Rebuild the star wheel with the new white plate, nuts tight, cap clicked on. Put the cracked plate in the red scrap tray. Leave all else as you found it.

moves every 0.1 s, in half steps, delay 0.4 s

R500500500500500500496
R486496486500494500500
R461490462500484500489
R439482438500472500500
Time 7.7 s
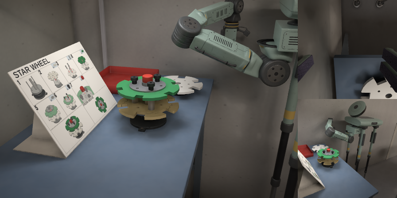C523 R597598603500600500472500404120e536555538

R425476423500466500492
R418474414500462500500
R418476416498462500490e530494361
R418476416498462500500e543490367
R416474414498462502490e557486371
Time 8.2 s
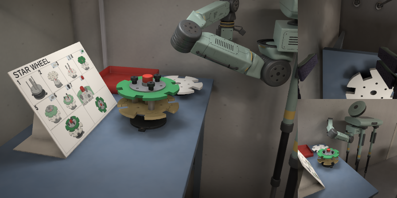C523 R585595591500600501490501401106e534557519

R414474414498462502500e565486383
R414472414498462502490e573480394
R418474416498462500500e575482411
R418474416498462500490e561494431
R414474416498462502500e566484440
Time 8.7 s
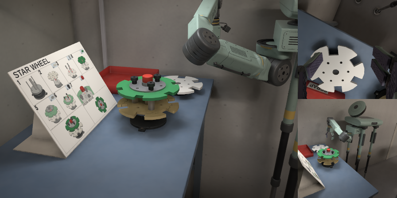C523 R562588568500600501526500403090e546557483

R414474416498462502490e566474452
R418474416498462502500e550486465
R416476416500462502490e532498475
R414478416500462502500
R416478416498462502490
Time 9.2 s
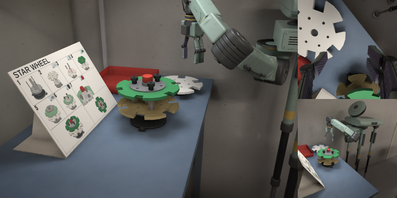C523 R539581544501600500558500419074e564553464

R414478414498460502500
R412482413498460502490
R416488416498464502500
R419492421498466502495
R437504439497472504500
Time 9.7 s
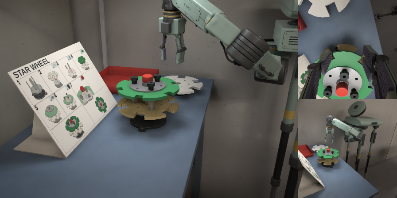C523 R516574521501600501584500445057e570552460

R459516463497480504500
R482518485
hold
hold
hold
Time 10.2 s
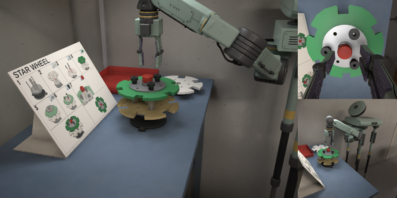C523 R499574503501600501595500470049e569552461

R498502500500498500500
R500520500
R500538500
R500538500
R500528500
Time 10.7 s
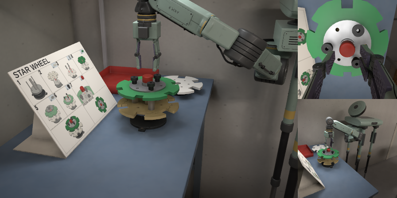C523 R498575502500600500596500472049e569553461

hold
R500504502
R500500502
R500500500500500500479
hold
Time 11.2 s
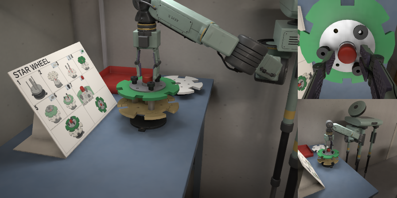C523 R498583502500600500596500472049e569556458

hold
hold
hold
hold
hold
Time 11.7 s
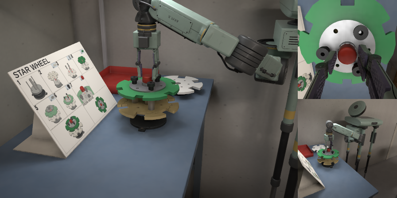C523 R498583502500600500596500472036e569557458

R502500500500500500504
hold
hold
hold
hold
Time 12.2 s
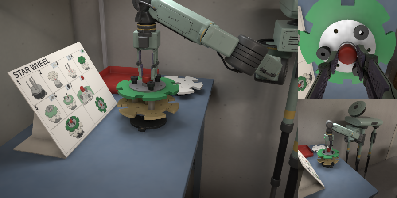C523 R498583502500600500596500472035e569557458

R502470498
R506442491
R515440468
R525464441e539480486
R538494415e564492466
R546520398500502500500e576506453
R546544398500512498500e582512454
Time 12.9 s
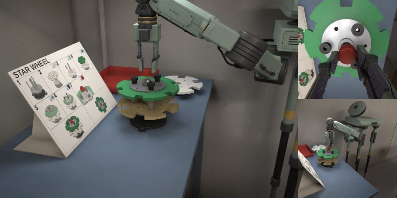C523 R500574499500600500596500472035e570552459

R543562406498522498500e579512462
R537580419498528500500e569532462
R531596430500530500500e562540465
R522610449500530500500e551540472
R515616466500530500500e536548475
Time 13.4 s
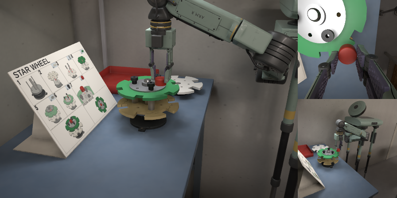C523 R511581474500600500593500464035e591554449

R509614481500530500500
R506608489500526500500
R503578496500516500500
R500544498500506500500
R500520498
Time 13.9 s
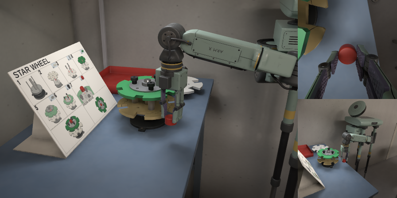C523 R516608462500600500581500441035e602563442

R500508500500500500514
R500502500
hold
hold
hold
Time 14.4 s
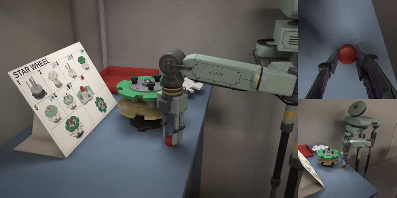C523 R517623461500600500574500433035e604574439

hold
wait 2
R500472500500508500500
R500440500500516500497
R500410502500528500500e494448513
R497394504500538500496e497424522
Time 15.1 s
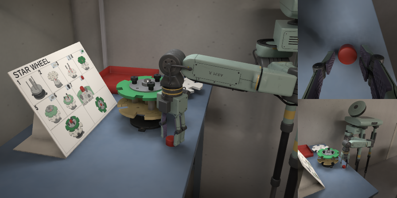C523 R517623461500600500574500433049e604574439

R492388511500542500500e486430524
R484390524500544500500
R469404544500544500500
R456420564498544500496
R447446579498542500500e417482536
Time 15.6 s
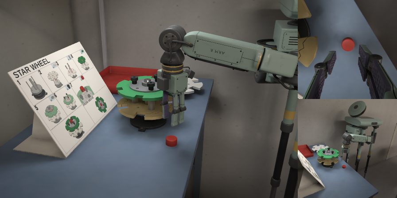C523 R516599462500600500553500415045e602560443

R440468588500542500497e411496537
R435488591500542500500
R434500595500542500500
R437506593500542500500
R437510591500542500497
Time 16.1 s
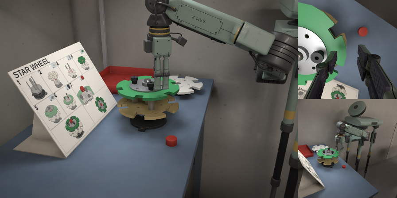C523 R504580479500600500514500401038e583553452

R453516569500532502500
R469520546500522502500
R485524520
R495526507502504500484
R500518500
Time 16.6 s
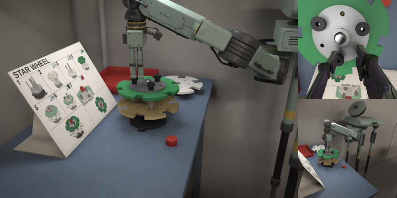C523 R488581503501600500477500403035e562554465

hold
hold
hold
hold
hold
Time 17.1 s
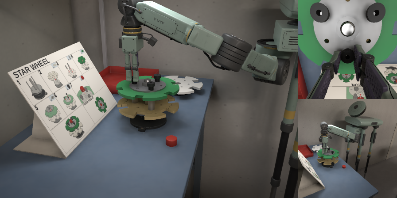C523 R486586506500600500472500404026e560556466

hold
R500500500500450500490
R500500500500400500500
R500500500500384500500
R500500500500380500500e517468505
R500500500500382500500
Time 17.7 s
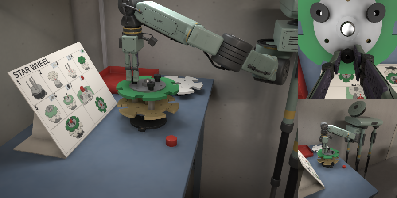C523 R486586506500600500486500401025e561556466

R500500500500380500500
R500500500500382500500e508484503
R502500500500380500500e504494501
R502500500500382500500
R502500500500384500500e500502500
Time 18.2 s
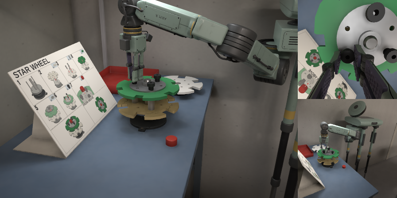C523 R486586506500600500583500444025e564548467

R502500500500382500500
R500500500500382500504e496506497
R500500500500380500500
R500500502500382500500e498504500
R500500502500382500500
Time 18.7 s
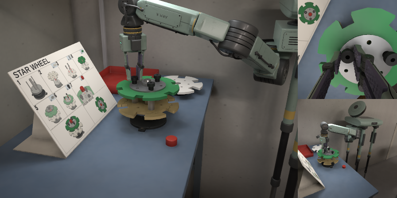C523 R486586506500600500587500549025e565547468

R500500502500382500500e498504500
R500500500500380500500e500502498
R500500500500378500500e500502498
R500500502500382500500e500500500
R500500502500382500500e498504500
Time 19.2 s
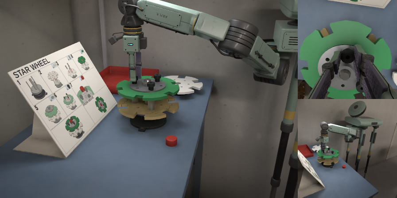C523 R486586506500600500494500600025e565547468

R500500500500384500500e500502500
R500500500500380500500e498504498
R500500500500382500500e500500500
R500500500500380500500
R500500500500382500500
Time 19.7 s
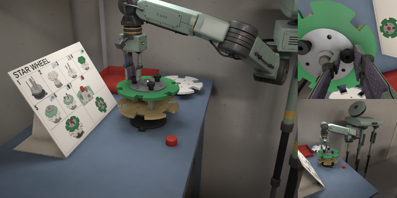C523 R486586506500600500407500538025e565547467

R500500500500398500510e505486505
R500500500500480500508
R500500500500570500500
R500500500498610500500
R498500500498618500500
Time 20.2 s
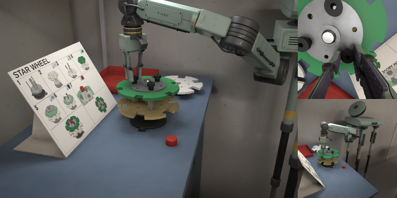C523 R486586506500600500423500437025e566544468

R500500500500620500500e485534492
R500500500500620500500
R500502500500620500500
R500502500500620500500
R500500500500620500500
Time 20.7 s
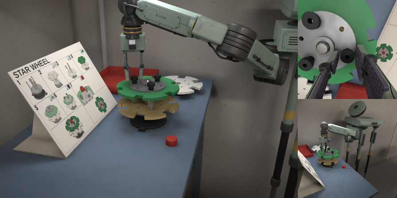C523 R486586506500600500402500521033e563551467

R500500500500618500500e496508499
R500500500500618500500e500498500
R500500500498618500500
R500500500500620500500e500498500
R500502500500618500500
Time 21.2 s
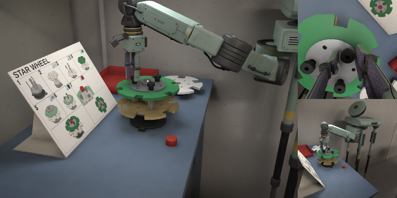C523 R486586506500600501478499597033e560557466

R500500498500620500500e498506500
R500500500500618500500e504494501
R500498500500620500500
R500498500500620500500e496506499
R500502502500620500500e502494500
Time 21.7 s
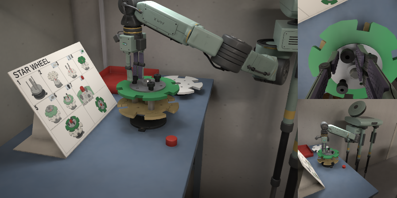C523 R486586506500600500578500563033e560558465

R500502500500620500500
R500500500500618500500e498506500
R500500500500620500486e502494502
R500498500498620500500
R500498500500600500500
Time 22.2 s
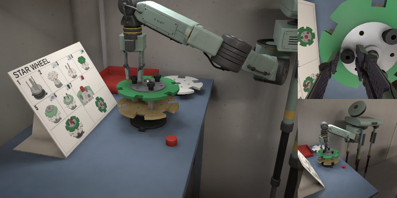C523 R486586506500600500590500457033e560557465

R500500500500518500500
R500500500500432500500
R500500500500390500500e512474502
R500500500500380500500
R500500500500380500500
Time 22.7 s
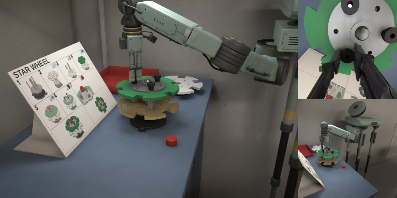C523 R486586506500600500532500405025e560558466

R500500500500380500500
R500500500500382500500
R500500500500382500500
R500500500500378500500
R500500500500380500500e506490503
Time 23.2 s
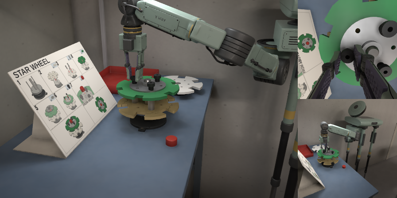C523 R486586506500600500599500483025e563551466

R500500500500380500500e500504498
R500500500500382500500e498504498
R500500500500378500500
R500500500500382500500e500500500
R500500500500382500500e500504500
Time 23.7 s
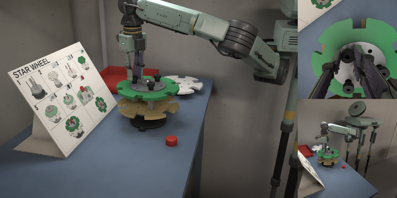C523 R486586506500600500567500574025e565547468

R500500500500382500500e498506498
R500500500500380500500
R500500500500378500500e498502500
R500500500500380500500
R500500500500382500500e498504500
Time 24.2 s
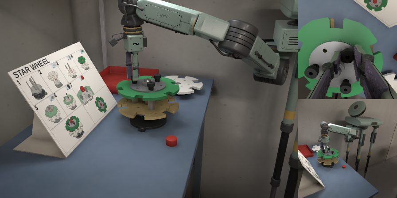C523 R486586506500600500462500593025e565547468

R500500500500380500500e498502500
R500500500500382500500
R500500500500380500500e507484505
R500500500500392500500e500498502
R500500500500432500500
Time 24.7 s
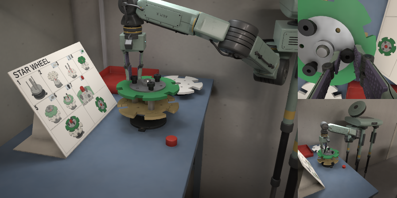C523 R486586506500600500400500494025e565547468

hold
hold
hold
R500500500500550500510
R500500500500600500508
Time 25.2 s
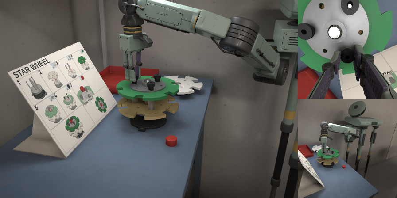C523 R486585506500600500432500427025e566545468

R500500500500618500500
R500500500498618500500
R500502500498620500500
R500502500500618500500
R500500500500618500500e485530494
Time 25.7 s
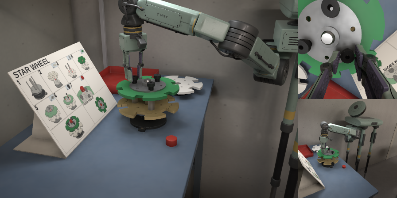C523 R486585506500600501403500477033e564549467

R500500500500618500500
R500500500500618500500
R500500500500620500500e500498502
R500500500498622500500
R500500500498618500500e498502502
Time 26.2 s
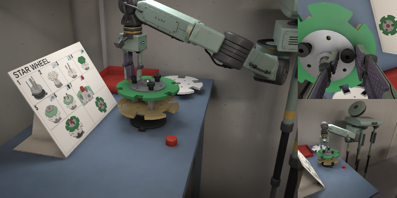C523 R486586506500600500437500578033e561556465

R500502500500618500500e502496500
R500500500500618500500
R500498500500618500500e498502500
R500500500500620500500e502494500
R500500500500616500500
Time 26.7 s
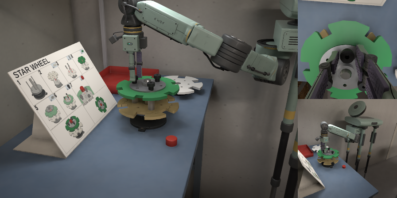C523 R486586506500600500544500590033e560556466

R500500500500620500500e500500500
R498502500500620500500e502494500
R500500500498618500500
R500500500500618500500e498500502
R500500500500622498486e502494502
